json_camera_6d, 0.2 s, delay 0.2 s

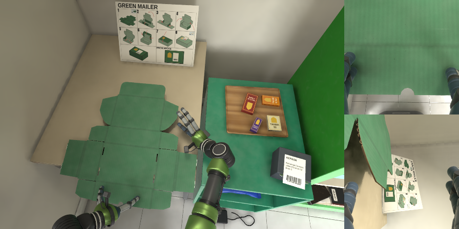R 38 21 867, -65 -70 29, 1 -39 -92, 126, tips 0 -75 146, 12 74 147, -12 74 147. L -214 324 814, 11 -18 98, 98 18 -8, 126, tips 0 75 145, 12 -74 147, -12 -74 146. Base. Camera 859, -4 -49 -87
{"right": {"position": [0.038, 0.021, 0.867], "rotation": [-0.759, 0.598, -0.259, 0.006, -0.391, -0.920], "gripper": 0.126, "thumb": [0.000, -0.075, 0.146], "index": [0.012, 0.074, 0.147], "middle": [-0.012, 0.074, 0.147]}, "left": {"position": [-0.214, 0.324, 0.814], "rotation": [0.159, -0.968, -0.193, 0.981, 0.177, -0.082], "gripper": 0.126, "thumb": [0.000, 0.075, 0.145], "index": [0.012, -0.074, 0.147], "middle": [-0.012, -0.074, 0.146]}, "base": [0.000, 0.000, 0.000]}

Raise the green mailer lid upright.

{"right": {"position": [-0.012, 0.015, 0.873], "rotation": [-0.748, 0.622, -0.231, 0.014, -0.334, -0.943], "gripper": 0.126, "thumb": [0.000, -0.075, 0.146], "index": [0.012, 0.074, 0.147], "middle": [-0.012, 0.074, 0.147]}, "left": {"position": [-0.214, 0.324, 0.814], "rotation": [0.159, -0.968, -0.193, 0.981, 0.178, -0.081], "gripper": 0.126, "thumb": [0.000, 0.075, 0.145], "index": [0.012, -0.074, 0.147], "middle": [-0.012, -0.074, 0.147]}, "base": [0.000, 0.000, 0.000]}
